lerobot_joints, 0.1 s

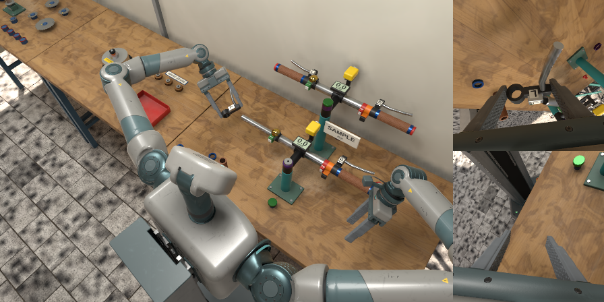R joints 118 51 -125 117 -49 79 -63, 412 -252 171, -47 19 -86, 83 43 -36, 71. L joints 113 78 -121 97 -44 73 64, 507 410 161, -3 -67 -74, 84 -42 34, 84. Torso joints 711. Base. Camera -108 -372 1279, 34 47 -82, 73 -68 -9
{"right_j1.pos": 118.3, "right_j2.pos": 51.3, "right_j3.pos": -125.2, "right_j4.pos": 116.6, "right_j5.pos": -49.2, "right_j6.pos": 79.0, "right_j7.pos": -63.2, "right_grip.pos": 56, "left_j1.pos": 113.4, "left_j2.pos": 77.9, "left_j3.pos": -121.5, "left_j4.pos": 97.5, "left_j5.pos": -44.1, "left_j6.pos": 72.9, "left_j7.pos": 64.3, "left_grip.pos": 66, "t1.pos": 711.2, "forward.pos": 0.0, "left.pos": 0.0, "turn_left.pos": 0.0}

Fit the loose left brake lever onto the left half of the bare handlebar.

{"right_j1.pos": 118.3, "right_j2.pos": 51.3, "right_j3.pos": -125.2, "right_j4.pos": 116.6, "right_j5.pos": -49.2, "right_j6.pos": 79.0, "right_j7.pos": -63.2, "right_grip.pos": 56, "left_j1.pos": 113.9, "left_j2.pos": 77.9, "left_j3.pos": -121.9, "left_j4.pos": 97.9, "left_j5.pos": -43.2, "left_j6.pos": 70.6, "left_j7.pos": 76.0, "left_grip.pos": 58, "t1.pos": 711.3, "forward.pos": 0.0, "left.pos": 0.0, "turn_left.pos": 0.0}
